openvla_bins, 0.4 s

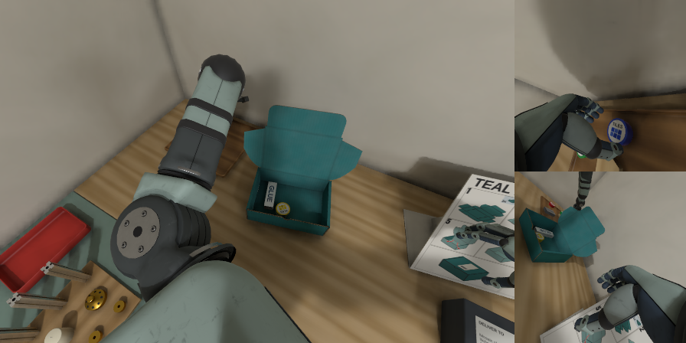R 402 156 385, -5 35 94, -20 -92 33, 66, tips 12 0 105, 18 79 106, 3 78 105, -11 79 103. L -140 -237 886, 0 58 81, 34 76 -55, 57, tips 12 -5 105, 17 -74 106, 3 -74 105, -10 -74 102. Base. Head 48 54. Camera 648, 0 -58 -81

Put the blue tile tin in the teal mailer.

128 127 128 128 128 128 207 128 128 128 128 128 128 128 128 128 128 128 128 123 143 155 128 141 145 146 128 125 128 128 132 128 128 132 128 128 132 128 128 128 128 128 128
